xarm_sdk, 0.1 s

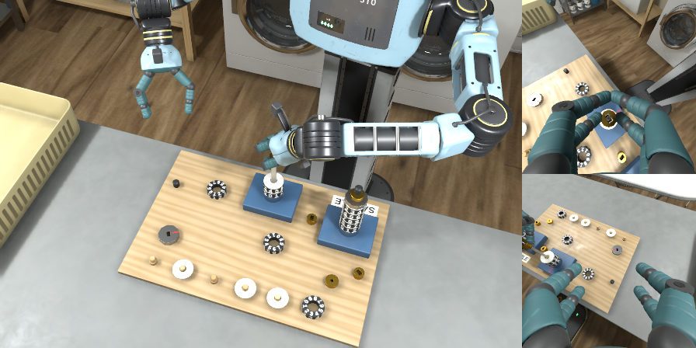R 484 -265 249, 54 37 -75, 57 -82 0, 71, tips 19 -44 131, 19 44 131, -19 44 131, -19 -44 131. L 443 -38 196, -30 -58 -76, -89 46 0, 0, tips 19 7 126, 19 -4 125, -19 -17 130, -19 16 130. Camera 1116 266 1111, -53 -26 -81, -44 90 0
right.set_servo_cartesian([483.8, -264.8, 249.4, 180.0, -41.0, 34.8])
right.set_gripper_position(543)
right.move_thumb(18.6, -43.7, 130.8)
right.move_index(18.6, 43.9, 130.8)
right.move_middle(-18.6, 44.2, 130.9)
right.move_ring(-18.6, -43.9, 131.2)
left.set_servo_cartesian([442.7, -38.5, 196.1, -180.0, -40.7, -117.7])
left.set_gripper_position(0)
left.move_thumb(18.6, 7.2, 126.3)
left.move_index(18.6, -3.6, 124.6)
left.move_middle(-18.6, -16.6, 130.0)
left.move_ring(-18.6, 16.4, 130.3)

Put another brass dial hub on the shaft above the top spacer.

right.set_servo_cartesian([483.6, -265.1, 249.4, 179.9, -41.0, 34.9])
right.set_gripper_position(546)
right.move_thumb(18.6, -43.9, 130.8)
right.move_index(18.6, 44.2, 130.8)
right.move_middle(-18.6, 44.2, 131.0)
right.move_ring(-18.6, -43.8, 131.2)
left.set_servo_cartesian([443.1, -38.8, 174.5, -179.9, -40.7, -117.7])
left.move_thumb(18.6, 9.2, 127.4)
left.move_index(18.6, -6.1, 125.6)
left.move_middle(-18.6, -2.6, 124.5)
left.move_ring(-18.6, 2.4, 124.8)
